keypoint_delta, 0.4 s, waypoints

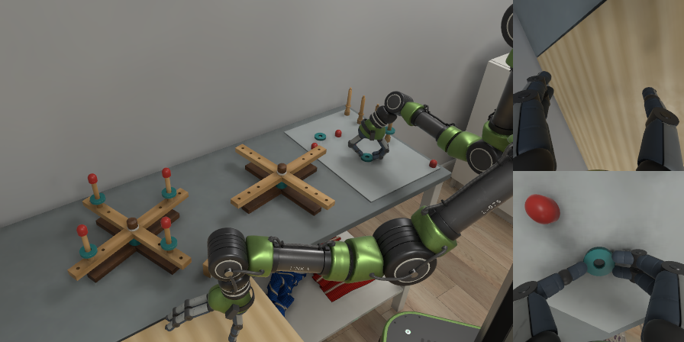R 399 1020 1387, -1 100 0, 99 1 -15, 31, tips 0 -23 128, 12 25 130, -12 25 131. L -108 898 601, -53 85 -6, 84 53 9, 126, tips 0 75 145, 12 -74 147, -12 -74 147. Base. Camera 1033, 0 62 79, 100 -1 0

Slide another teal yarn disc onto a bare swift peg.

R500460509516500497487500501t500521487i500482492m500482491 L500500500 B500500500
